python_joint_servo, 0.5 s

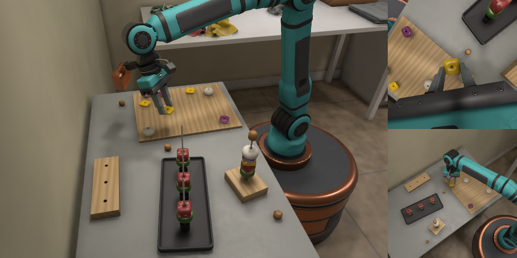R joints -32 7 95 14 90 49, 562 373 122, -29 10 -95, 32 95 0, 35. Camera 397 1142 660, 8 -78 -63, -100 -9 0
arm.servo_j([-0.557, 0.122, 1.653, 0.236, 1.564, 0.857])
arm.gripper.move(0.035)

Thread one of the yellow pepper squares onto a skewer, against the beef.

arm.servo_j([-0.733, 0.220, 1.406, 0.199, 1.753, 0.705])
arm.gripper.move(0.029)
